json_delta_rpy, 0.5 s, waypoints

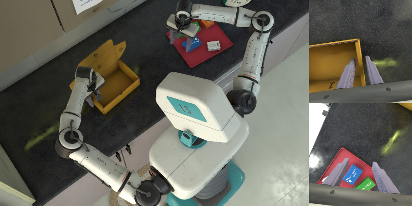R 452 -353 114, 0 1 -100, 97 26 0, 69. L 541 95 48, 0 0 -100, 0 100 0, 30. Base. Camera -130 371 1619, 28 -27 -92, -70 -71 0

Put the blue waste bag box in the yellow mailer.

{"right": {"position": {"x": 3.7, "y": -93.0, "z": -40.1}, "rotation": {"roll": -0.4, "pitch": 0.2, "yaw": -24.8}}, "left": {"position": {"x": -0.1, "y": 0.4, "z": 0.1}, "rotation": {"roll": 0.0, "pitch": -0.1, "yaw": 0.1}}, "base": {"forward": 0.0, "left": 0.1, "turn_left": 0.0}}
